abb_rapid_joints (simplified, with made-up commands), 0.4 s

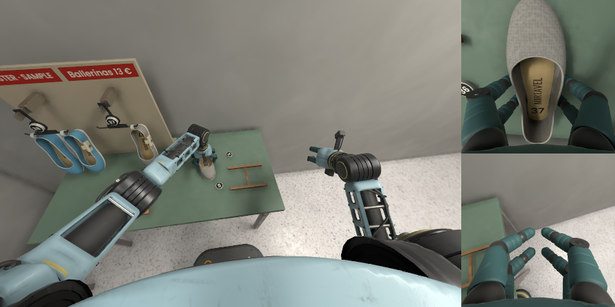R joints -23 21 20 137 15 -74 109, 428 -391 201, 68 -21 -71, -30 -95 0, 8, tips 19 -12 131, 19 12 131, -19 13 131, -19 -12 131. L joints 50 -2 -51 39 32 -75 -48, 575 67 24, 11 2 -99, -16 99 0, 65, tips 18 40 131, 19 -41 131, -19 -34 131, -19 35 132. Torso joints 665. Base. Camera 125 -10 687, 58 -7 -81, -12 -99 0
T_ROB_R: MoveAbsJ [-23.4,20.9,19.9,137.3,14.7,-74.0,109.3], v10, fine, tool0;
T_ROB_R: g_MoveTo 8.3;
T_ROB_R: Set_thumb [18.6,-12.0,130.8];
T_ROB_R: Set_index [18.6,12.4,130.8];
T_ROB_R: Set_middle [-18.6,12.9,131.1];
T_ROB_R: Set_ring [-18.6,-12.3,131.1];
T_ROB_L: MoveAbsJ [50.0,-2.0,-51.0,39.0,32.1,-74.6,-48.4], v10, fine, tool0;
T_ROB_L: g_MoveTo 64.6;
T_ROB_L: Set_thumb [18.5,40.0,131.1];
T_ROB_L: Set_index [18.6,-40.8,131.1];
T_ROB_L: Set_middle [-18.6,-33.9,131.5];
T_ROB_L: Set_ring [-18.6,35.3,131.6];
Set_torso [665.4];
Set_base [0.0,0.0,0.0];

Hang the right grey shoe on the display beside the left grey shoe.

T_ROB_R: MoveAbsJ [-23.5,20.9,19.9,137.4,14.7,-74.0,109.3], v10, fine, tool0;
T_ROB_R: g_MoveTo 8.2;
T_ROB_R: Set_thumb [18.6,-11.9,130.6];
T_ROB_R: Set_index [18.6,12.7,130.9];
T_ROB_R: Set_middle [-18.6,13.3,131.2];
T_ROB_R: Set_ring [-18.6,-12.8,131.3];
T_ROB_L: MoveAbsJ [49.3,0.0,-50.8,44.4,32.1,-77.9,-47.2], v60, fine, tool0;
T_ROB_L: g_MoveTo 41.7;
T_ROB_L: Set_thumb [18.5,10.0,123.9];
T_ROB_L: Set_index [18.6,2.7,118.0];
T_ROB_L: Set_middle [-18.6,5.6,116.3];
T_ROB_L: Set_ring [-18.6,-4.4,117.1];
